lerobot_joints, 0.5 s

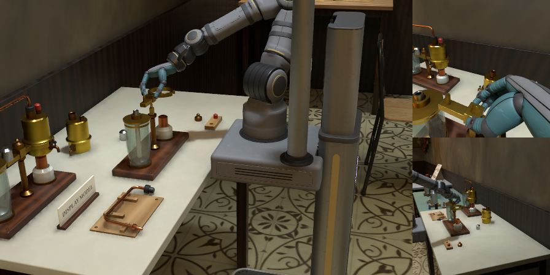R joints -61 -40 -70 141 14 20 -13, 397 54 196, 0 65 -76, 100 0 1, 18, tips 14 23 104, 20 54 105, 5 54 105. Torso joints 520. Base. Camera -230 1491 733, 28 -87 -40, -96 -29 -3
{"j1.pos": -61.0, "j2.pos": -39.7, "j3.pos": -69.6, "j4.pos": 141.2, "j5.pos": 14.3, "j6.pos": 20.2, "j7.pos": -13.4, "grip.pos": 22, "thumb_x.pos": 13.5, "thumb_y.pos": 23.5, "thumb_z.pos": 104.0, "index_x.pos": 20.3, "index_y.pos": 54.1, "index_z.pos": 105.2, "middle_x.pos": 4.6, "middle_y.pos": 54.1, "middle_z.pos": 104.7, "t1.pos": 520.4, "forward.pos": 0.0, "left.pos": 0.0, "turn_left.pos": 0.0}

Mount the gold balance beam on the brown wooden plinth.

{"j1.pos": -61.8, "j2.pos": -38.2, "j3.pos": -70.1, "j4.pos": 142.6, "j5.pos": 13.1, "j6.pos": 17.0, "j7.pos": -14.8, "grip.pos": 4, "thumb_x.pos": 15.5, "thumb_y.pos": 50.5, "thumb_z.pos": 93.0, "index_x.pos": 18.0, "index_y.pos": 39.4, "index_z.pos": 100.2, "middle_x.pos": 4.4, "middle_y.pos": 41.1, "middle_z.pos": 98.5, "t1.pos": 520.4, "forward.pos": -0.1, "left.pos": -0.1, "turn_left.pos": 0.0}
